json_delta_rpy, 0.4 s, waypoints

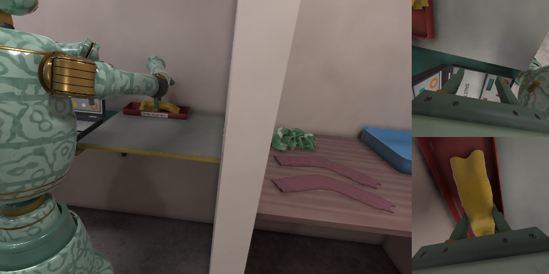R 658 -149 121, 13 4 -99, -96 -26 -13, 48. L 396 7 183, 0 0 -100, -97 -25 0, 70. Base. Camera -387 -776 499, 86 28 -42, 34 -94 7

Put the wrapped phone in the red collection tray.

{"right": {"position": {"x": 23.2, "y": 6.3, "z": -30.0}, "rotation": {"roll": -0.1, "pitch": -0.5, "yaw": -0.1}, "grip": 0.38}, "left": {"position": {"x": -0.2, "y": 0.0, "z": 0.3}, "rotation": {"roll": -0.1, "pitch": 0.5, "yaw": -0.4}}, "base": {"forward": 0.3, "left": 0.2, "turn_left": 0.0}}
